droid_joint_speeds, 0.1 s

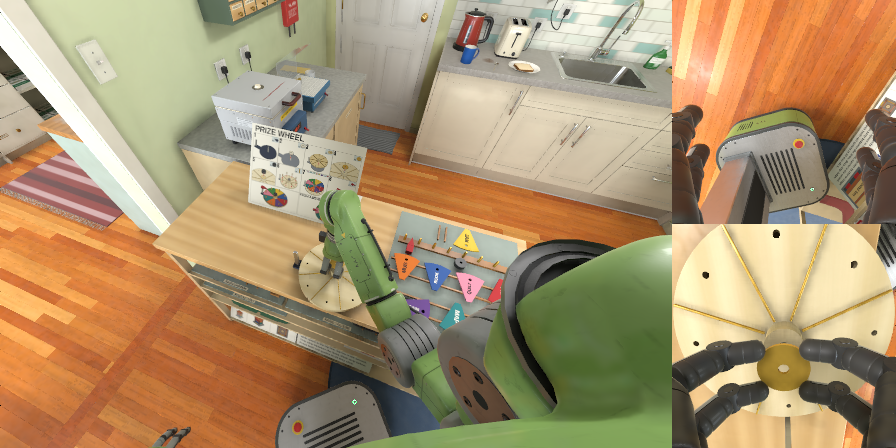R joints -5 -24 67 68 124 145 -11, 452 -136 939, 0 0 -100, -76 65 0, 23, tips 18 -21 130, 18 19 129, -18 19 129, -18 -20 130. L joints 68 -26 16 89 152 93 -114, 164 426 684, 0 0 -100, 95 -30 0, 126, tips 18 74 147, 18 -74 147, -18 -74 147, -18 74 147. Torso joints 771. Base. Head -20 52. Camera 102 9 1614, 58 -23 -79, -34 -94 2

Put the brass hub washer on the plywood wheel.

[0.00, -0.03, -0.17, 0.15, 0.11, -0.18, 0.13, 0.83, 0.000, 0.000, 0.000, 0.000, 0.000, 0.000, 0.000, 0.000, 0.000, 0.000, 0.000, 0.000, 0.00, 0.00, 0.00, 0.00, 0.00, 0.00, 0.00, 0.00, 0.000, 0.000, 0.000, 0.000, 0.000, 0.000, 0.000, 0.000, 0.000, 0.000, 0.000, 0.000, 0.000, 0.000, 0.000, 0.00, 0.00, 0.00]
